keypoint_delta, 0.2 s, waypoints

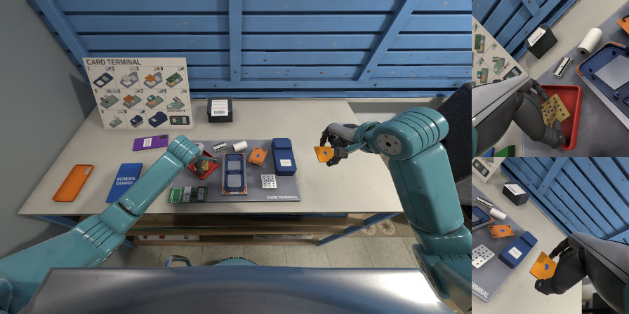R 265 402 303, 0 100 1, -1 -1 100, 34, tips 15 13 124, 15 80 126, 7 43 68. L -136 574 375, 1 100 -8, 12 -8 -99, 33, tips 16 -13 110, 17 -77 108, 6 -45 64. Base. Head 0 54. Camera 599, 0 81 58, 100 0 0

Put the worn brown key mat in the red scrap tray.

R500500500500500514500500485t500504500i500496500m500500500 L500500500498502515502499485t500496499i500503499m500500500 B500500500
